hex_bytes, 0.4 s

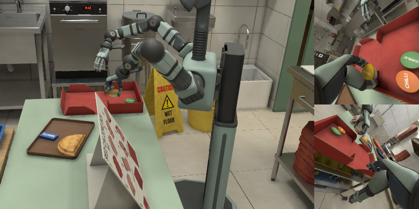R -262 717 1880, -7 98 -19, -28 -21 -94, 81, tips 12 -11 103, 18 89 104, 3 89 105, -11 90 102. L -167 719 1577, -1 100 -1, 85 0 -53, 40, tips 13 -15 104, 20 -67 105, 5 -68 105, -9 -36 47. Base. Camera 1674, 2 44 90, 100 -5 0

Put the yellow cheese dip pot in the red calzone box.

7FC7FC8038008008000008008008008008008008008008008008008008647FFB3E7FB809850B12800800800800800800800800800800800800800800800
